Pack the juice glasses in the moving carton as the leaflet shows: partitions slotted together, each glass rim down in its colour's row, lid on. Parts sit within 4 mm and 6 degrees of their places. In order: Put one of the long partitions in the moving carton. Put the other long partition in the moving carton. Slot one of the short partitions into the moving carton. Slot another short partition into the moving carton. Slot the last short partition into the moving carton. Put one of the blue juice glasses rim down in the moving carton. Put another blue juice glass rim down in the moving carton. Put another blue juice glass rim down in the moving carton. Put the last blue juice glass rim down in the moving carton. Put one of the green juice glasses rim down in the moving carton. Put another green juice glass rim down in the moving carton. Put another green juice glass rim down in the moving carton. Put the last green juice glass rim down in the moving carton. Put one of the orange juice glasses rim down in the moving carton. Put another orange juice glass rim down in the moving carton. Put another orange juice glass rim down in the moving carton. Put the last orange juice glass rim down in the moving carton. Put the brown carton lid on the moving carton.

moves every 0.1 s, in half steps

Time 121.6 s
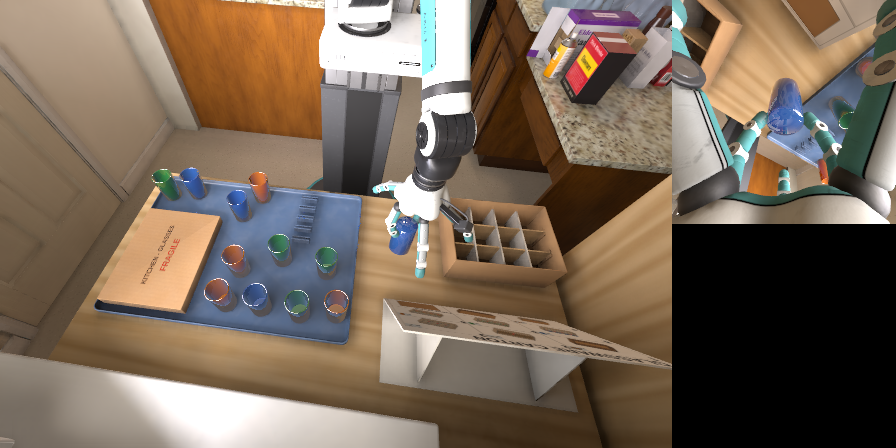C556 R543642343501600499406501533158t500382627i611464629m520526652r431595629l472491653e529512419

R621498493498510499500
R622498495500510500500
R623498494500510500500
R623498494500510500500
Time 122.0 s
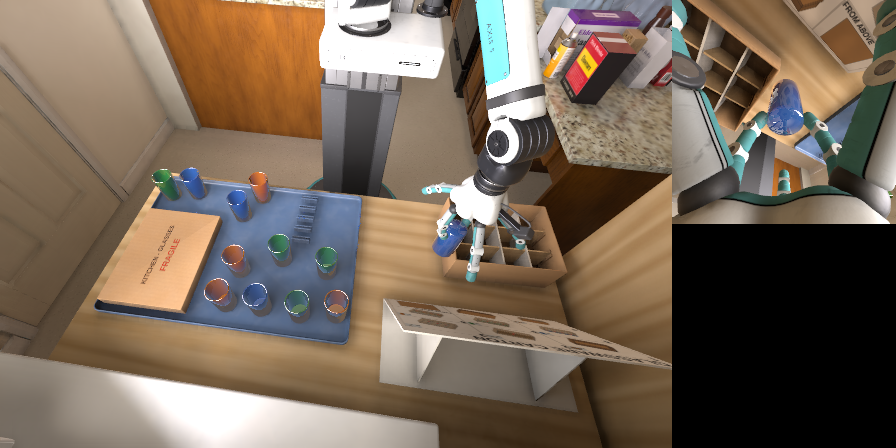C556 R567642342500600499408500539158t500382627i611464629m520526652r431595629l472491653e542517418

R620498494501510498500
R620498494499510497500
R620498494498510499500
R610498495500508500500
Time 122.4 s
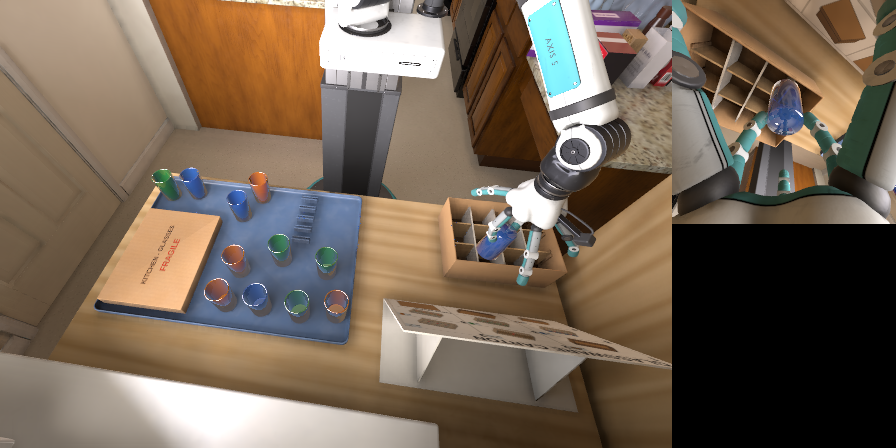C556 R597643339500600500412500547158t500382627i611464629m520526652r431595629l472491653e555526416

R594498496500508500500
R572498498
R549498499499504497500
R523498501
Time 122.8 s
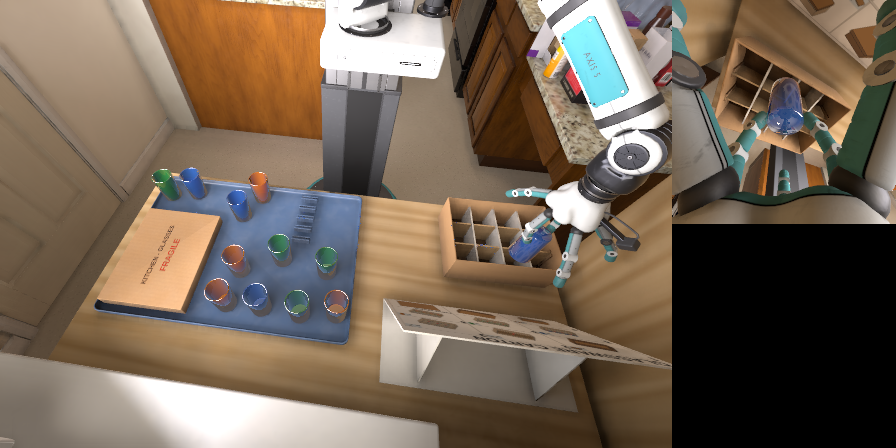C556 R614643338499600500414500551158t500382627i611464629m520526652r431595629l472491653e563535415

hold
hold
hold
hold
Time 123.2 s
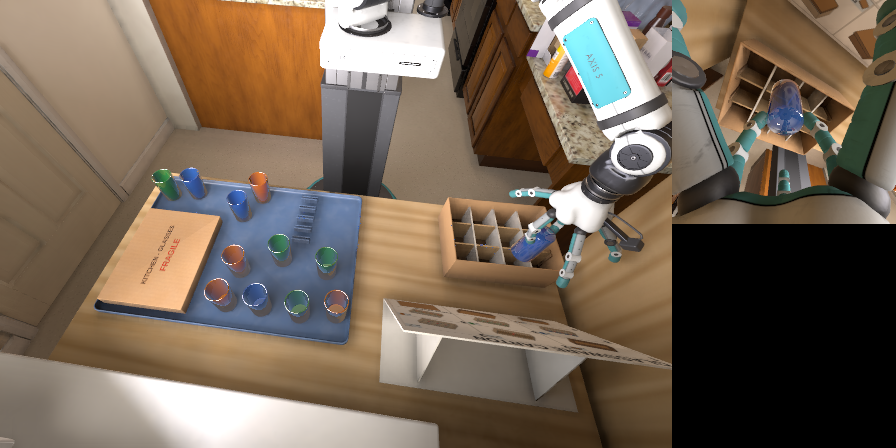C556 R614643338500600500414500552158t500382627i611464629m520526652r431595629l472491653e563536415

hold
hold
hold
hold
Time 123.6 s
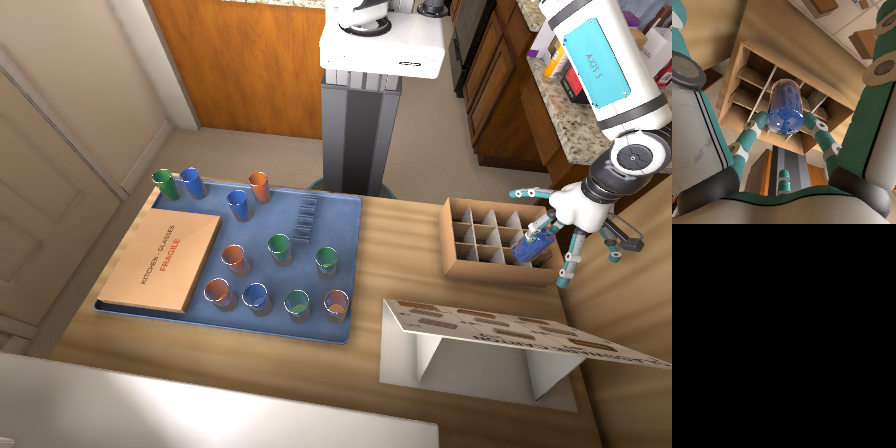C556 R614643338500600500414500552158t500382627i611464629m520526652r431595629l472491653e563536415

R496494502
hold
R496496502
hold
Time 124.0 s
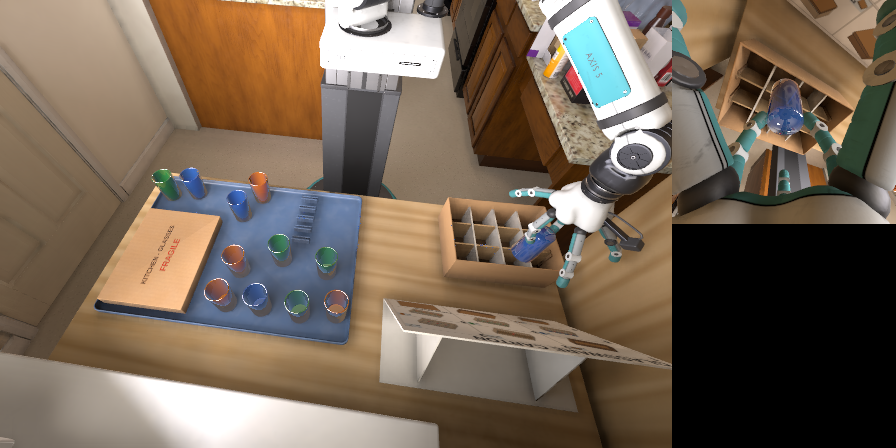C556 R614643338500600500414500552158t500382627i611464629m520526652r431595629l472491653e563535415

hold
R503502507499500502500
R506510509
R506520506
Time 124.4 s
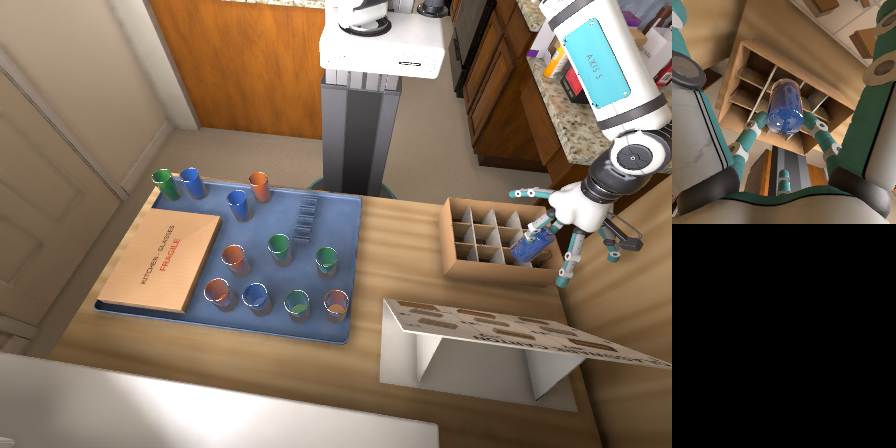C556 R615644339499600500414500552158t500382627i611464629m520526652r431595629l472491653e563536415

R502526501
R498524499
R495520497
R497508498
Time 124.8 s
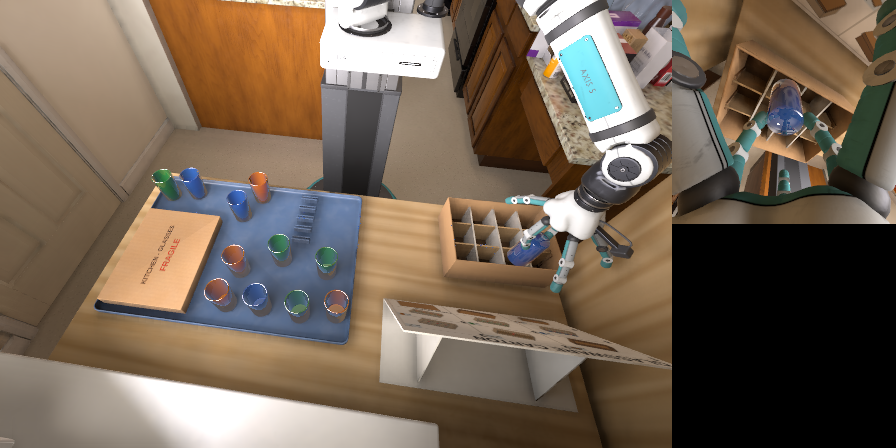C556 R615650338499600500414500552158t500382627i611464629m520526652r431595629l472491653e564540414

R497500501
hold
hold
hold
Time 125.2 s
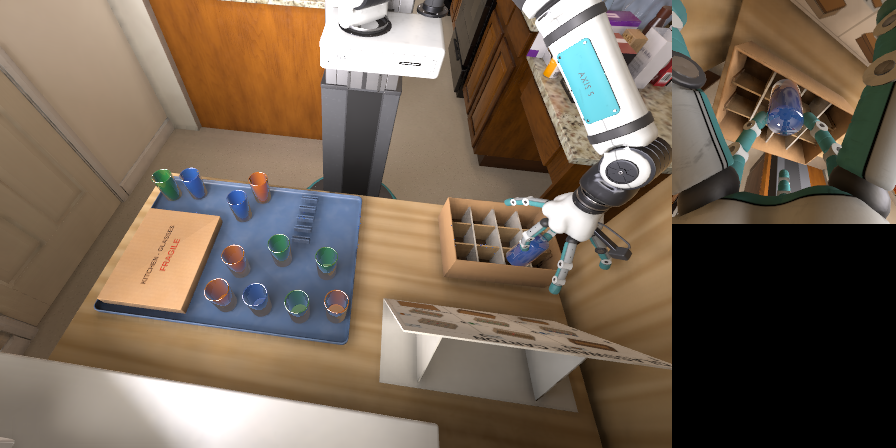C556 R615650338499600500414500552158t500382627i611464629m520526652r431595629l472491653e564540414

R499498502501500498500
R500500500
R500508500
R499512502
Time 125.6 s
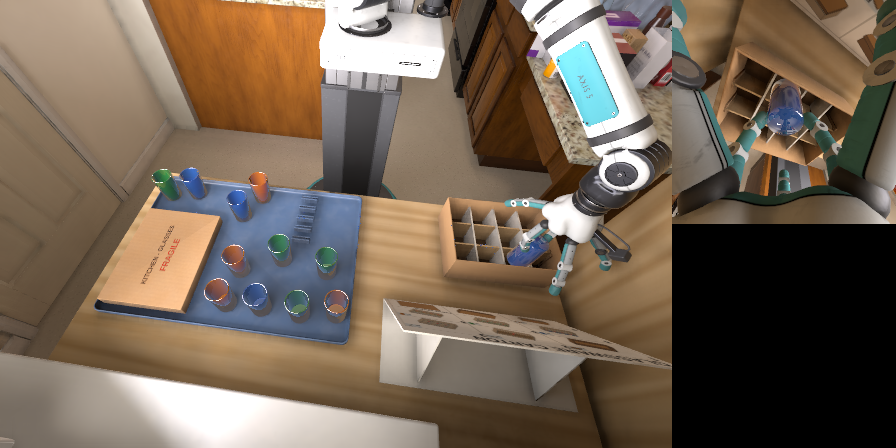C556 R615652338500600500414500551158t500382627i611464629m520526652r431595629l472491653e564542413

R498508503
hold
hold
hold
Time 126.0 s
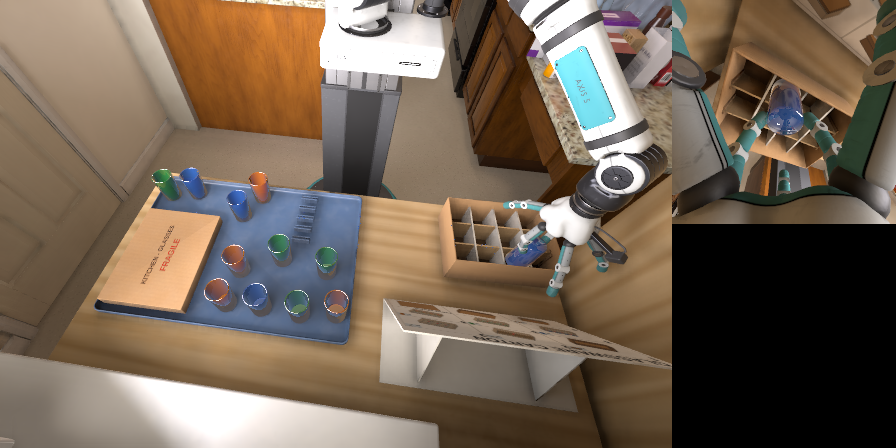C556 R615653338500600500414500552158t500382627i611464629m520526652r431595629l472491653e565542413

hold
R498514503
R498532503
R498542503
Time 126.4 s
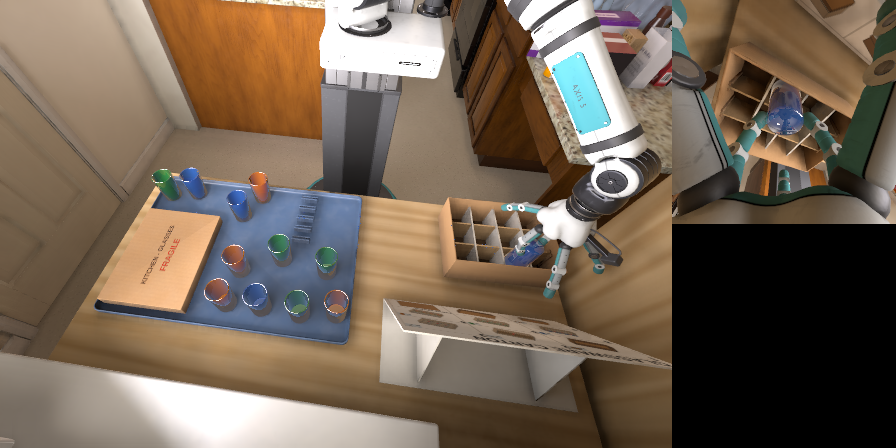C556 R615657338500600500414500552158t500382627i611464629m520526652r431595629l472491653e565545412

R498542503
R498540503
R499532502
R498524503
